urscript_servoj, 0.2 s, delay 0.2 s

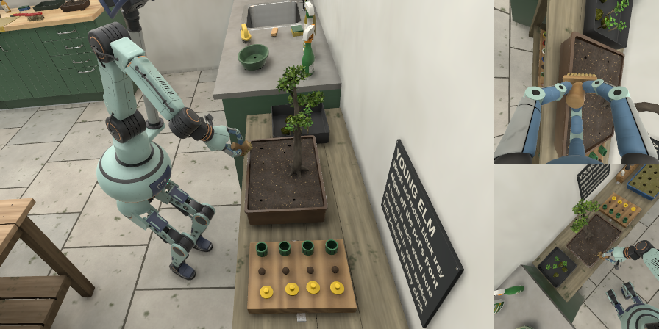R joints 14 3 118 56 53 -57, 439 51 167, 30 57 -76, 93 -1 36, 19, tips 0 -17 146, 16 9 146, -16 9 146. Torso joints 160. Base. Camera 949 -704 911, -39 62 -68, 89 43 -12
servoj([0.2471, 0.0530, 2.0512, 0.9760, 0.9229, -0.9957])
rq_move(220)
set_thumb([0.000, -0.017, 0.146])
set_index([0.016, 0.009, 0.146])
set_middle([-0.016, 0.009, 0.146])
set_torso([0.160])
set_base([0.000, 0.000, 0.0000])

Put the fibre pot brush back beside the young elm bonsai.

servoj([-0.0444, 0.0913, 1.8362, 0.4828, 0.8694, -0.9132])
rq_move(247)
set_thumb([0.000, 0.004, 0.135])
set_index([-0.010, -0.005, 0.129])
set_middle([0.011, -0.006, 0.127])
